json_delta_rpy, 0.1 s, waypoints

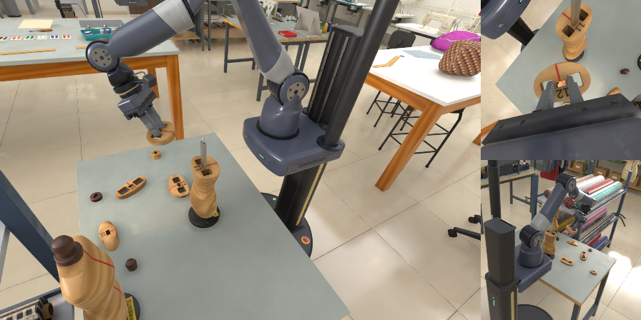R 489 -21 1037, -40 24 -89, 52 86 0, 27. Base. Camera 576 607 1448, -40 -65 -65, -89 45 9

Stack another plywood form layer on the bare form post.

{"arm": {"position": {"x": -30.8, "y": 50.7, "z": 52.2}, "rotation": {"roll": 0.6, "pitch": 0.1, "yaw": 12.9}, "grip": 0.00}, "base": {"forward": 0.2, "left": -0.7, "turn_left": 0.0}}
